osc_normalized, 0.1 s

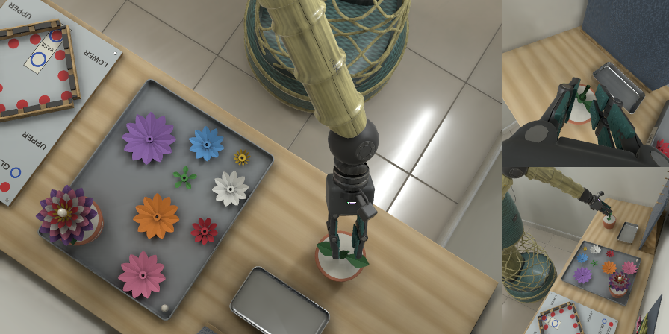R 812 189 153, 66 25 -71, 35 -94 -1, 30. Camera 985 50 1382, -20 -6 -98, -32 95 0

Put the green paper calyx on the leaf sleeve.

[-0.041, -0.027, 0.040, 0.000, 0.000, 0.000, 0.47]
